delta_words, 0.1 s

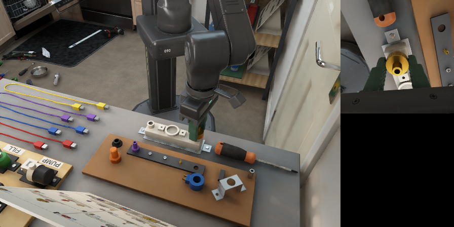R 67 468 449, 1 100 0, -53 0 -85, 33. Camera 527, 0 67 74, 100 0 0

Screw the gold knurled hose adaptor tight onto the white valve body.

R right 0 cw 27 close 33
